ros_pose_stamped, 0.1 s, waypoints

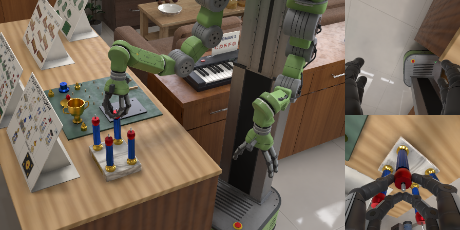R 548 -304 949, 25 8 -97, -29 96 0, 25, tips 18 -19 146, 18 22 146, -18 5 145, -18 -5 145. L 384 252 908, 0 0 -100, 0 -100 0, 126, tips 18 74 147, 18 -74 147, -18 -74 147, -18 74 147. Base. Camera 1532 731 1956, -65 -49 -58, -63 78 4
right_pose: {position: {x: 0.5478, y: -0.3039, z: 0.9488}, orientation: {x: -0.147, y: 0.980, z: 0.022, w: 0.130}}
right_gripper: {position: 0.0249}
right_thumb: {thumb_x: 0.0181, thumb_y: -0.0194, thumb_z: 0.1462}
right_index: {index_x: 0.0184, index_y: 0.0216, index_z: 0.1464}
right_middle: {middle_x: -0.0184, middle_y: 0.0053, middle_z: 0.1451}
right_ring: {ring_x: -0.0184, ring_y: -0.0053, ring_z: 0.1453}
left_pose: {position: {x: 0.3836, y: 0.2518, z: 0.9079}, orientation: {x: -1.000, y: 0.000, z: 0.001, w: 0.000}}
left_gripper: {position: 0.1261}
left_thumb: {thumb_x: 0.0184, thumb_y: 0.0740, thumb_z: 0.1466}
left_index: {index_x: 0.0184, index_y: -0.0741, index_z: 0.1465}
left_middle: {middle_x: -0.0184, middle_y: -0.0741, middle_z: 0.1465}
left_ring: {ring_x: -0.0184, ring_y: 0.0741, ring_z: 0.1465}
base: {forward: 0.0000, left: 0.0000, turn_left: 0.000}

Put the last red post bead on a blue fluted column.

right_pose: {position: {x: 0.5481, y: -0.3035, z: 0.9446}, orientation: {x: -0.148, y: 0.980, z: 0.019, w: 0.129}}
right_gripper: {position: 0.0103}
right_thumb: {thumb_x: 0.0181, thumb_y: -0.0076, thumb_z: 0.1422}
right_index: {index_x: 0.0184, index_y: 0.0032, index_z: 0.1400}
right_middle: {middle_x: -0.0184, middle_y: -0.0097, middle_z: 0.1377}
right_ring: {ring_x: -0.0184, ring_y: 0.0095, ring_z: 0.1381}
left_pose: {position: {x: 0.3834, y: 0.2512, z: 0.9081}, orientation: {x: -1.000, y: 0.000, z: 0.001, w: 0.000}}
base: {forward: 0.0001, left: -0.0001, turn_left: 0.001}
